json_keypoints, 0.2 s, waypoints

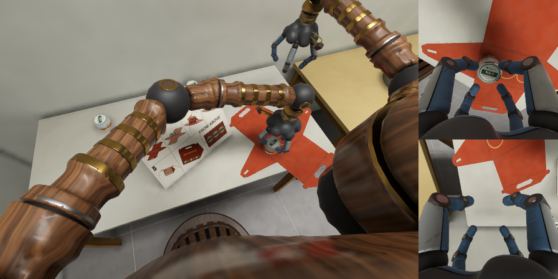R 679 -591 1053, 0 0 -100, 70 71 0, 94, tips 0 -57 179, 57 0 179, 0 57 179, -56 0 179. L 406 -431 883, 0 0 -100, 100 -7 0, 69, tips 0 44 178, 43 0 178, 0 -45 178, -45 0 178. Base. Camera 100 -28 1621, 47 -15 -87, -31 -95 0
{"right": {"points": [679.2, -591.6, 1172.8, 638.9, -631.8, 1052.8, 719.1, -551.0, 1052.9], "thumb": [0.0, -56.5, 178.9], "index": [56.8, -0.1, 178.8], "middle": [-0.3, 56.9, 178.6], "ring": [-56.4, -0.2, 179.0]}, "left": {"points": [405.3, -430.7, 1003.0, 450.3, -434.2, 883.2, 361.2, -428.2, 882.8], "thumb": [0.0, 44.1, 178.4], "index": [42.9, 0.3, 177.5], "middle": [0.2, -44.8, 178.3], "ring": [-45.0, 0.2, 178.4]}, "base": [0.0, 0.0, 0.000]}

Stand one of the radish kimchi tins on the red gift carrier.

{"right": {"points": [679.4, -591.4, 1172.8, 639.0, -631.7, 1052.8, 719.4, -550.7, 1052.8], "thumb": [0.0, -57.1, 178.8], "index": [56.3, -0.1, 178.7], "middle": [-0.3, 57.1, 178.5]}, "left": {"points": [415.4, -411.9, 1038.0, 473.1, -415.9, 918.0, 357.7, -408.1, 918.0], "thumb": [0.0, 60.1, 178.4], "index": [60.9, 0.3, 178.5], "middle": [0.2, -60.8, 178.3], "ring": [-61.0, 0.2, 178.4]}}
